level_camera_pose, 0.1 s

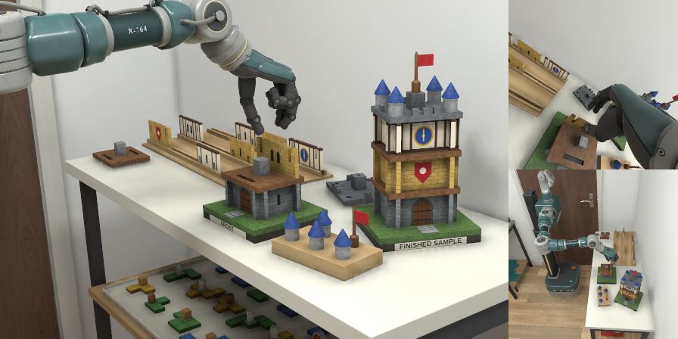R 14 281 1220, 8 99 9, 85 -12 51, 28, tips 15 25 125, 23 69 126, 7 68 125, -10 40 63, -22 40 55. Base. Camera 438, -1 28 96, 100 4 0
R503570555508599509585488551028t500500500i500500500m500500500r500500500l500500500 B500500500

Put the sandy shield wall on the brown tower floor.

R498571566508599509585489551027i501499500r500500501l500499504
